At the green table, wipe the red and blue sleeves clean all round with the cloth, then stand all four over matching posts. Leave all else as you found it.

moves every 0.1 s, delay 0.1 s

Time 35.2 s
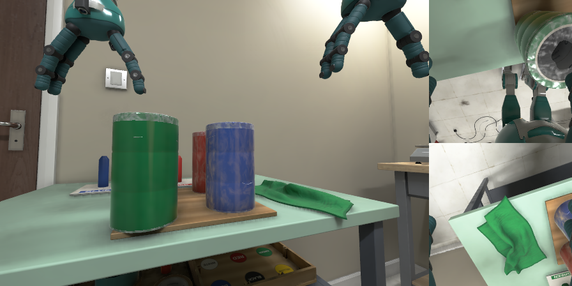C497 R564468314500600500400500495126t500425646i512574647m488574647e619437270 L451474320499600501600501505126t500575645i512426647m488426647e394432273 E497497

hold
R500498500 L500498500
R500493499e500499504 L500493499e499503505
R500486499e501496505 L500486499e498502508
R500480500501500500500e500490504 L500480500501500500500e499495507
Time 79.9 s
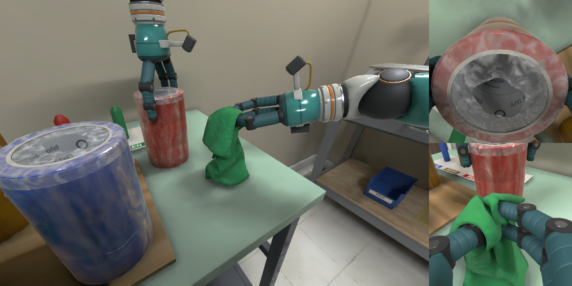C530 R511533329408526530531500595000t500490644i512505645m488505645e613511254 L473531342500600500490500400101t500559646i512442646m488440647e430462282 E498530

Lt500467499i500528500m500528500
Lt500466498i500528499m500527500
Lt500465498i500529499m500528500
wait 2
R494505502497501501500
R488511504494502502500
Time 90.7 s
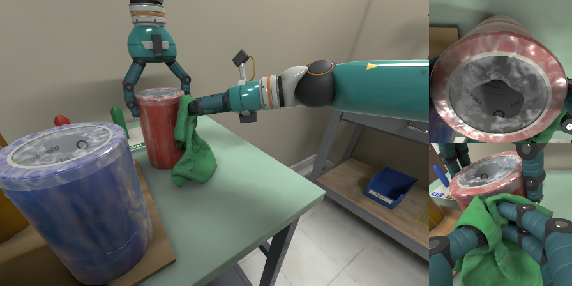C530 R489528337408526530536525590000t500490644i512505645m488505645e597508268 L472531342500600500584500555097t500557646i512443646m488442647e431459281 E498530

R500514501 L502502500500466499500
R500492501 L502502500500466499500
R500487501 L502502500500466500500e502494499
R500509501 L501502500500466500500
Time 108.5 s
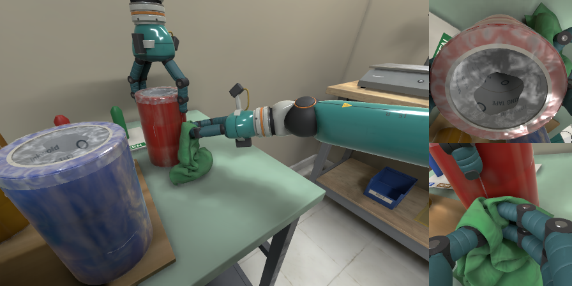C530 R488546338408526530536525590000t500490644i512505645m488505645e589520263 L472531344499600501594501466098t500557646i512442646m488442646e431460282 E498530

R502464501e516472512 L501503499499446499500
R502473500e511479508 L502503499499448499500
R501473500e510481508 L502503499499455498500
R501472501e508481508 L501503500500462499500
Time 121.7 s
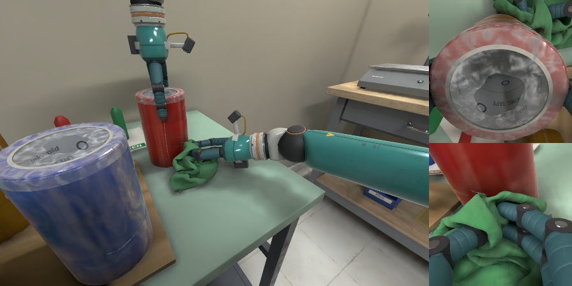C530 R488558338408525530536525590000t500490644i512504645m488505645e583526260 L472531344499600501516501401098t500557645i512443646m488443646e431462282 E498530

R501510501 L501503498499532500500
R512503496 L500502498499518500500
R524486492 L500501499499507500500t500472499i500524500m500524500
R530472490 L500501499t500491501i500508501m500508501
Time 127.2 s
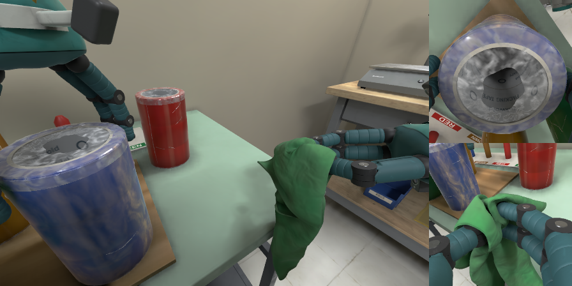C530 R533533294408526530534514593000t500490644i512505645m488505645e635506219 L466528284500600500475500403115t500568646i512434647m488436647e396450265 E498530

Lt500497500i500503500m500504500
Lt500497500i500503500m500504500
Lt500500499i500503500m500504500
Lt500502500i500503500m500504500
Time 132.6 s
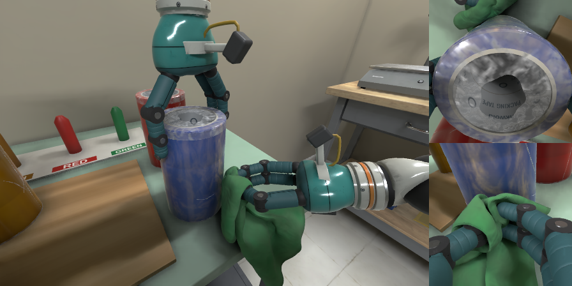C530 R511551301408526530534514593000t500490644i512505645m488505645e619522233 L494531307500600501437501423098t500560645i512446647m488445647e425457280 E498530

R497502501 Lt500465500m500529499
hold
hold
R500500501501500500500
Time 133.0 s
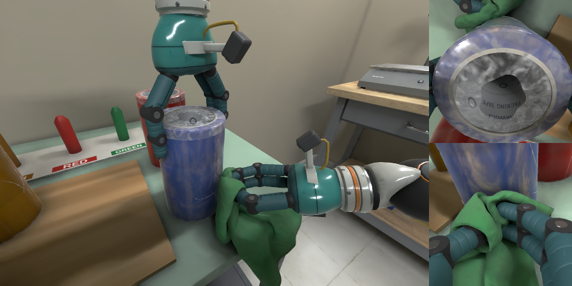C530 R509553302408526530534514593000t500490644i512505645m488505645e617523234 L493531307500600501437501423098t500560645i512446647m488445647e425457280 E498530

hold
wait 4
R500499501
hold
hold
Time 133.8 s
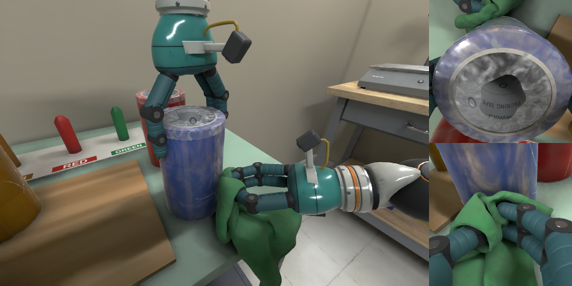C530 R509553302408526530534513593000t500490644i512505645m488505645e617523234 L493531307500600501437501422098t500560645i512446647m488445647e425457280 E498530

hold
R498503501 L501502499499492500500
R496508501 L501502499499482500500
R496516499 L501502500499468500500
R497519498 L501502500500455500500
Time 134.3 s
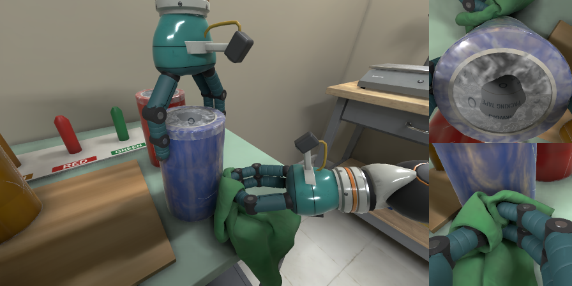C530 R509554302408526530534513593000t500490644i512505645m488505645e616524234 L493531307500600500447500415098t500560645i512446647m488445647e425457280 E498530

R497505498 L501502500500449500500e503495501
R498490499 L502502500499447500500
R499497498 L502502501499448500500
R499510498 L502502501500447500500
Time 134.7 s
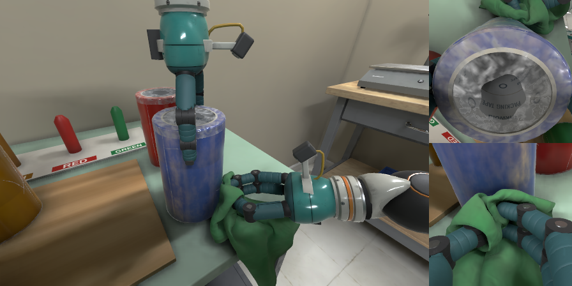C530 R509556302408526530534513593000t500490644i512505645m488505645e616526233 L493531307500600500515500401098t500560645i512446647m488445647e425455280 E498530

R498503498 L501502500500447500500e503496499
R499489499e506490507 L501502499499447499500
R499497500 L502502500499447499500
R499511500 L502502500499447499500e503495500
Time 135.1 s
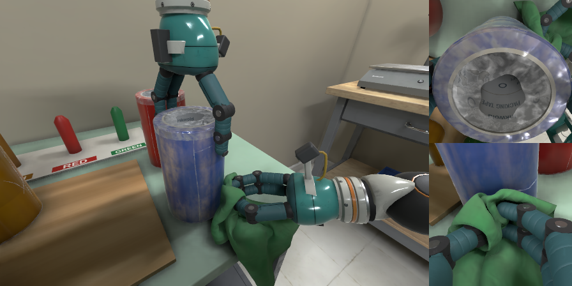C530 R509556301408526530534513593000t500490644i512505645m488505645e616525232 L493531307499600500580501441098t500560645i512445647m488444647e426453280 E498530

R499503500 L501501499499448499500
R500489500 L501501499499448499500
R501498501 L501501499500448499500
R501511502 L502501500500447499500
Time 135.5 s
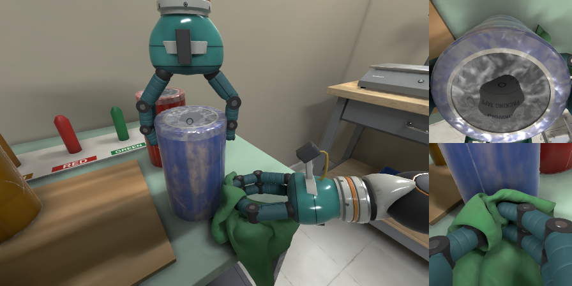C530 R510556301408526530534513593000t500490644i512505645m488505645e617525232 L493531307499600500599501514098t500559645i512445646m488444646e428451280 E498530

R500503501 L501501500500447498500
R500489502 L501501500500448499500e502493499
R499498502 L501501501500448499500
R500511502 L502501501501448499500
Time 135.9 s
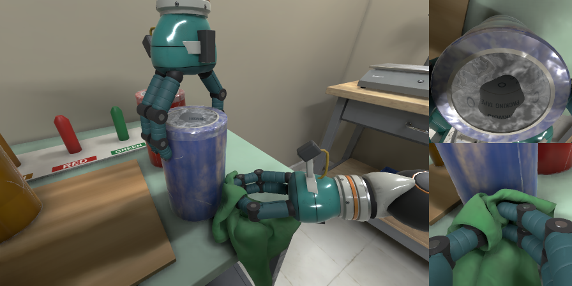C530 R510556302408526530534513593000t500490644i512505645m488505645e616525232 L493531307499600499560501580098t500559645i512444646m488444646e429448279 E498530

R498503501 L501501501501448499500
R498489502 L501501501501448499500
R497497501 L501501502501448500500e506490498
R497511501 L501501502501448500500
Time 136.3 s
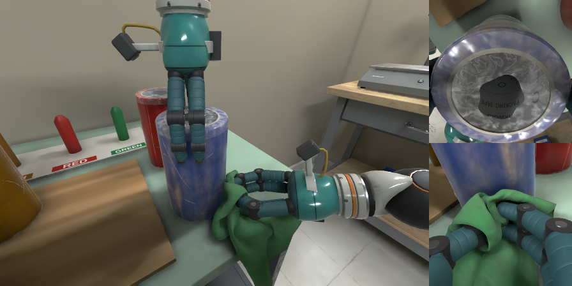C530 R510556303408526530534513593000t500490644i512505645m488505645e616525233 L493531307500600499486501599098t500559645i512444646m488444646e429445279 E498530

R496503500 L501501502501447500500
R496490501 L501501502501447500500
R495498501 L501501502501448500500
R496511500 L501502501500449500500
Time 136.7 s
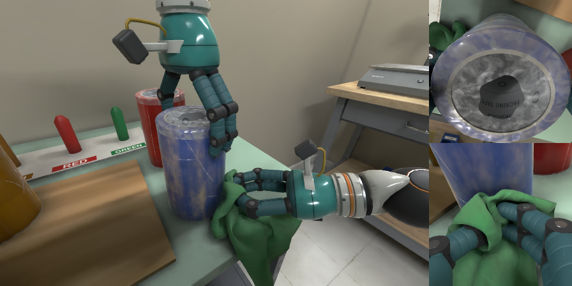C530 R510556303408526530534513593000t500490644i512505645m488505645e615526233 L493531307500600499421501561098t500559645i512445646m488444647e432441278 E498530

R495503498 L501502501500458500500
R496489499 L501501501500471500500
R497494501 L502501501500491500500
R498502501 L502501501501510500500
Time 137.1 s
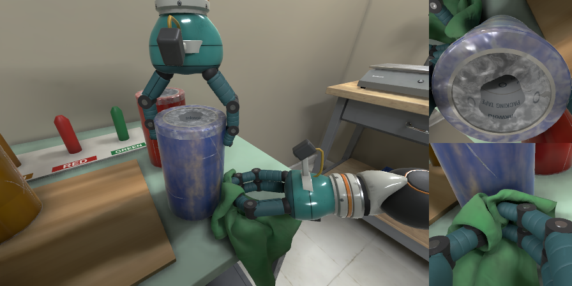C530 R509556303408526530534513593000t500490644i512505645m488505645e615526233 L493531307500600500400500505098t500560645i512445646m488444647e434438277 E498530

R499486500 L502502500500530499500e499505502
R500469500 L502502499500545499500
R500491501 L501502498500552500500
R499522501 L500502497500553500500
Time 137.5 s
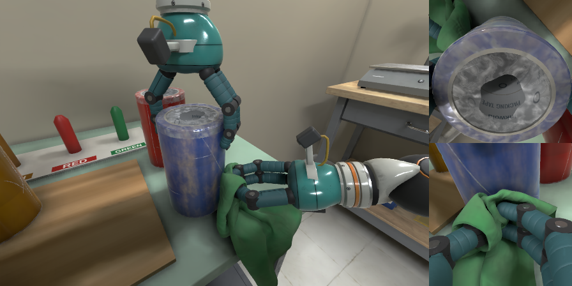C530 R509550303408526530534513593000t500490644i512504645m488505645e618521235 L493531308500600501409500542098t500560645i512445646m488444647e433439277 E498530

R500506500e498503499 L500502497499553500500
R500476500 L500502497500553501500
R499493500 L500502498500553501500
R499524499 L500502499500553500500
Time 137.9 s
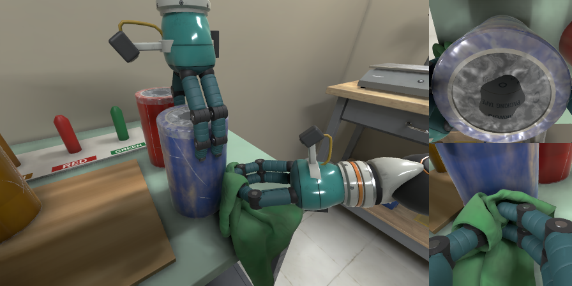C530 R510550303408526530534513593000t500490644i512504645m488505645e619520236 L494531307500600501464500593098t500560645i512445646m488444647e430444278 E498530

R499506498 L500502499500553500500e497508502
R498476499 L499501498500553500500
R499494500 L499501499500553500500
R498524499 L500502499501552500500
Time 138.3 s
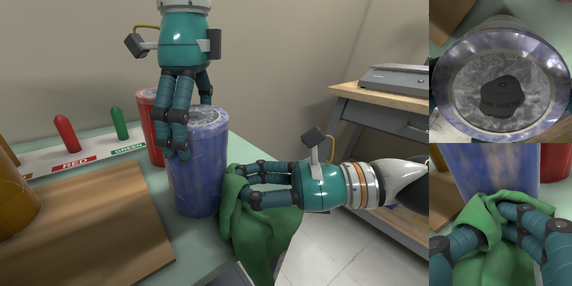C530 R510550302408526530534513593000t500490644i512504645m488505645e619521235 L493531307500600500540500592098t500560645i512445646m488444647e428447279 E498530

R498506498 L500501499501552500500e499506501
R498476499 L500501500501553499500
R497493501 L500501501501553499500
R497525499 L500501501501551499500
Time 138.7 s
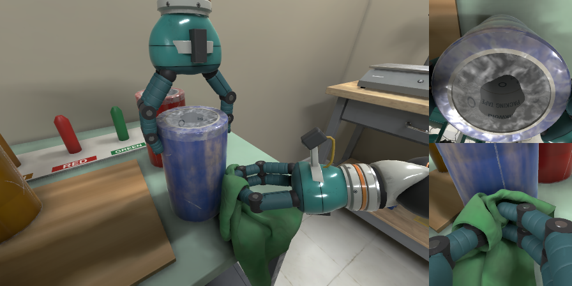C530 R510550301408526530534513593000t500490644i512504645m488505645e619521235 L493532307499600499593501537098t500559646i512445646m488444647e428450279 E498530

R497507499 L501501500500552498500e497505501
R497476500 L501501500500552498500
R498493502 L501501500500552498500
R498524501 L501501499500552498500
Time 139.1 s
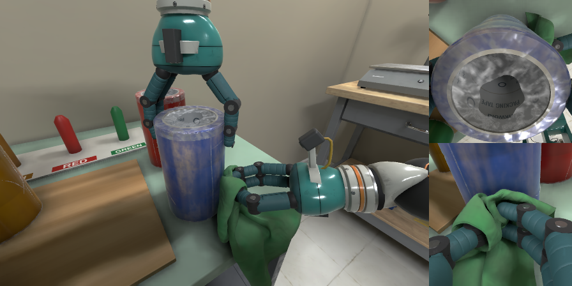C530 R509550301408526530534513593000t500490644i512504645m488505645e619521235 L493531307499600500592501462098t500559646i512444646m488444647e427453280 E498530

R497506500e497503501 L502501499499551498500
R497476502 L502501499499552499500i500532499m500530498
R498493503 L502501498499552499500e499504500
R498523502 L502501497499552499500
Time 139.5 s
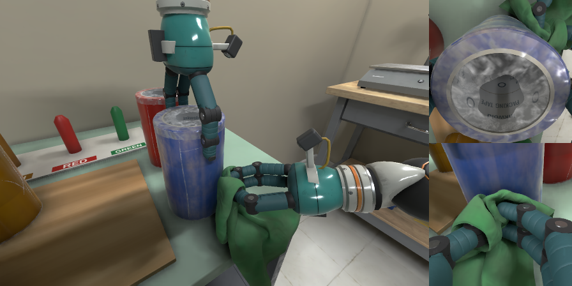C530 R508550301408526530534513593000t500490644i512504645m488505645e619520236 L493531308499600501539501408098t500559646i512444646m488443646e426455280 E498530

R498506502 L501501497499552499500
R497476503 L501501497498553500500
R497493504 L501501497498552500500e501504500
R498523503 L501501497499550500500
